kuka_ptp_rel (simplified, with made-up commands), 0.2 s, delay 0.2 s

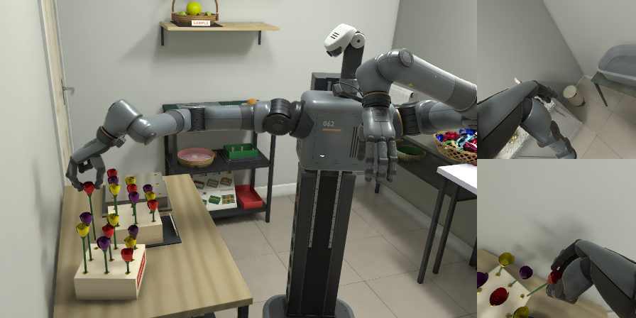R joints -22 83 33 87 49 -86 65, 382 -767 280, 0 -1 -100, 17 -99 1, 28, tips 16 23 124, 25 66 125, 6 69 124, -13 42 57. L joints 103 42 -57 87 -107 98 -115, 526 -53 430, 0 0 -100, -100 0 0, 96, tips 17 13 122, 29 -106 123, 6 -107 125, -18 -107 121. Torso joints 674. Base. Camera 1461 -361 828, -92 1 -39, -1 100 4

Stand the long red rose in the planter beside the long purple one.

R: PTP_REL {A1 0.27, A2 -0.06, A3 -0.91, A4 0.13, A5 -0.13, A6 0.37, A7 0.58}
R: GRIP(13.1)
